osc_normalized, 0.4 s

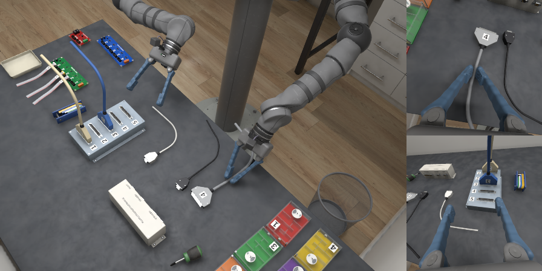R 523 -341 99, 77 -36 -53, -42 -91 0, 105. L 746 -25 18, 48 -38 -79, -62 -78 0, 8. Camera 1351 -134 1073, -58 0 -82, -11 99 8

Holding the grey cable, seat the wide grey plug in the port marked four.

[0.000, 0.000, 0.000, 0.000, 0.000, 0.000, -0.70, 0.004, -0.003, 0.258, -0.021, 0.023, 0.048, 1.00]
